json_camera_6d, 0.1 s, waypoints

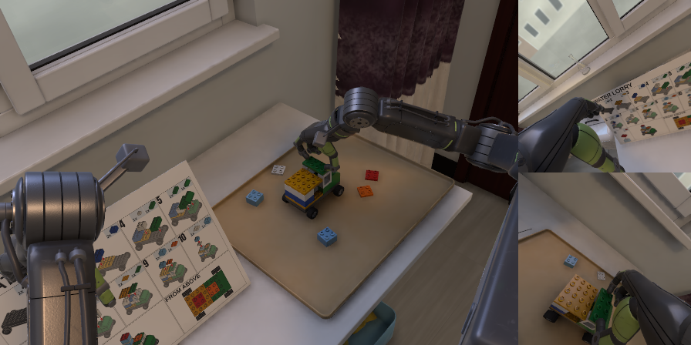R 135 -18 1088, 10 74 66, -70 -42 58, 31, tips 15 15 108, 16 76 108, 6 45 63, -11 43 56, -22 42 51. L -233 134 583, 10 73 67, 84 30 -45, 96, tips 15 12 123, 21 -106 124, 4 -106 125, -13 -107 122, -28 -104 102. Base. Camera 835, -9 -73 -67
{"right": {"position": [0.135, -0.018, 1.088], "rotation": [-0.711, 0.518, -0.476, -0.696, -0.420, 0.582], "gripper": 0.031, "thumb": [0.015, 0.015, 0.108], "index": [0.016, 0.076, 0.108], "middle": [0.006, 0.045, 0.063], "ring": [-0.011, 0.043, 0.056], "little": [-0.022, 0.042, 0.051]}, "left": {"position": [-0.233, 0.134, 0.583], "rotation": [0.534, -0.609, 0.586, 0.840, 0.304, -0.450], "gripper": 0.096, "thumb": [0.015, 0.012, 0.123], "index": [0.021, -0.106, 0.124], "middle": [0.004, -0.106, 0.125], "ring": [-0.013, -0.107, 0.122], "little": [-0.028, -0.104, 0.102]}, "base": [0.000, 0.000, 0.000]}

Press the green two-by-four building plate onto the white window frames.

{"right": {"position": [0.135, -0.019, 1.088], "rotation": [-0.718, 0.515, -0.468, -0.688, -0.424, 0.589], "gripper": 0.016, "thumb": [0.016, 0.027, 0.106], "index": [0.018, 0.064, 0.104], "middle": [0.006, 0.044, 0.063], "ring": [-0.010, 0.043, 0.056], "little": [-0.021, 0.041, 0.052]}, "left": {"position": [-0.233, 0.133, 0.583], "rotation": [0.534, -0.609, 0.586, 0.840, 0.304, -0.449], "gripper": 0.096, "thumb": [0.015, 0.012, 0.123], "index": [0.021, -0.106, 0.124], "middle": [0.004, -0.106, 0.125], "ring": [-0.013, -0.107, 0.122], "little": [-0.028, -0.104, 0.102]}, "base": [0.000, 0.000, 0.000]}
